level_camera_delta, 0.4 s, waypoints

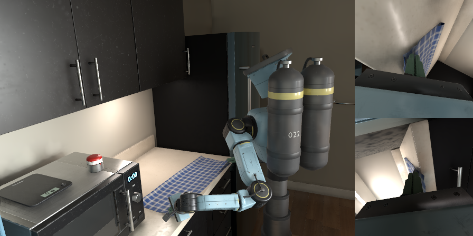R 283 746 1658, -81 28 51, 23 96 -16, 2. L -77 743 1134, -39 59 71, -31 -81 50, 2. Camera 1678, -2 26 97, 100 7 0

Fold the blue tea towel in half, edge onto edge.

R506500497500500500498 L502497497499500500512
